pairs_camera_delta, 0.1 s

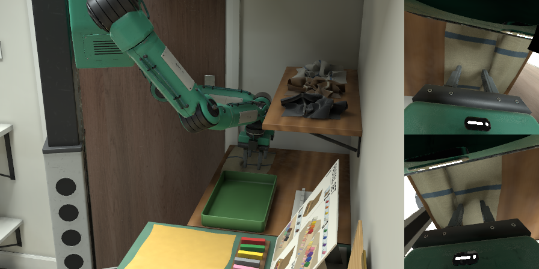R 185 113 2004, -5 93 36, 97 13 -20, 40. L 215 77 2100, -4 93 36, -97 -12 20, 49. Base. Camera 1629, -1 -94 -35

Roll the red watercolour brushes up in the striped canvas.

R: position x=+5 y=+1 z=-1 rotation rx=+0.0 ry=-0.1 rz=+0.2 grip=+13 | L: position x=+6 y=+2 z=+0 rotation rx=-0.3 ry=+0.1 rz=-0.3 grip=+4
